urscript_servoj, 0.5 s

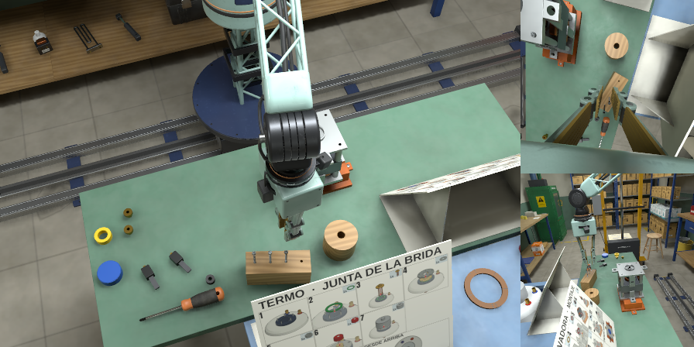R joints 11 59 63 0 59 75, 1013 -183 191, -1 0 -100, 100 8 -1, 23. Torso joints 235. Base. Camera 1534 -377 1286, -52 14 -85, 30 95 -3
servoj([0.1845, 1.0304, 1.0959, 0.0013, 1.0255, 1.3058])
rq_move(222)
set_torso([0.235])
set_base([0.000, 0.000, 0.0000])

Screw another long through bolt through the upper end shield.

servoj([0.1912, 1.0870, 0.9966, -0.0060, 1.0571, 1.0607])
set_base([0.000, 0.000, -0.0001])
